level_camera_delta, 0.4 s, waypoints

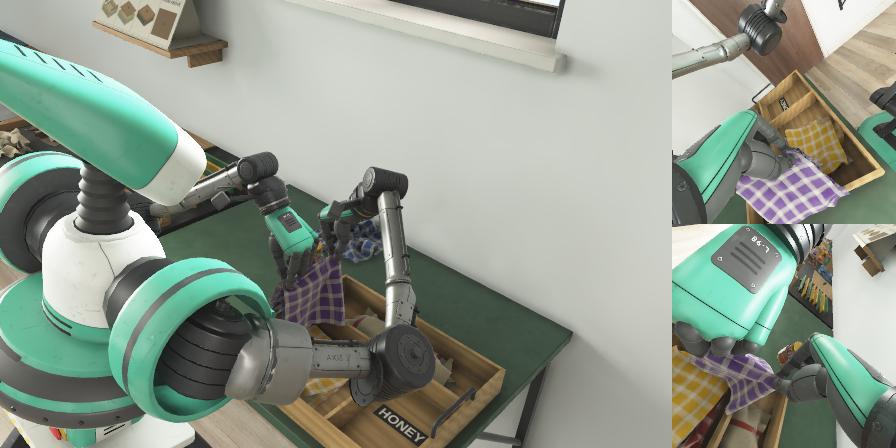R 27 688 1020, 0 100 0, -68 0 73, 0, tips 16 37 125, 18 51 125, 6 45 63, -10 43 56, -22 42 51. L -57 696 930, 0 100 -1, -71 1 70, 0, tips 16 -38 125, 18 -52 126, 6 -45 63, -10 -43 56, -22 -42 51. Base. Camera 888, 2 52 85, 100 -5 0

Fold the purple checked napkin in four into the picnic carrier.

R492502495500498499500t501521492i503482491r500500500l501499501 L491498496501500501500t501482493i502519492m500500500r500500500l500500500 B500500500
